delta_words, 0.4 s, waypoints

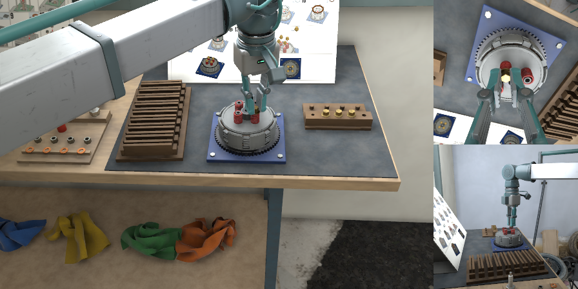R 51 477 654, 0 100 1, -94 0 -33, 11. Base. Camera 581, -3 66 75, 100 5 0

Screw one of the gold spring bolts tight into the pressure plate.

R left 1 up 1 cw 43 open 10 B501500500
